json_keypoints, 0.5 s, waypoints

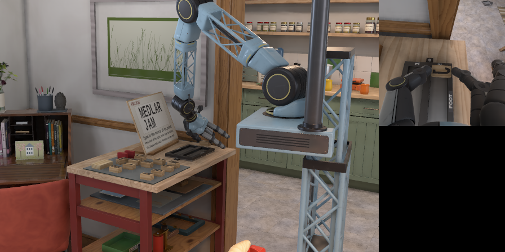R 530 -469 64, -14 -67 -72, -98 18 2, 47, tips 0 -37 176, 30 115 164, 0 33 178, -30 116 164. Base. Camera -229 1670 616, 36 -91 -21, -93 -37 1
{"arm": {"points": [546.9, -388.4, 150.6, 562.9, -475.4, 63.0, 497.0, -463.2, 64.4], "thumb": [0.0, -37.1, 176.0], "index": [30.3, 115.3, 164.0], "middle": [0.0, 33.2, 178.4], "ring": [-30.3, 115.7, 164.0]}, "base": [0.0, 0.0, 0.000]}

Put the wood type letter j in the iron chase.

{"arm": {"points": [554.8, -391.1, 136.5, 560.9, -476.2, 48.2, 509.5, -467.0, 51.2], "thumb": [0.0, -36.1, 175.6], "index": [30.3, 115.4, 163.9], "middle": [0.0, 30.8, 177.1], "ring": [-30.3, 115.6, 164.1]}}
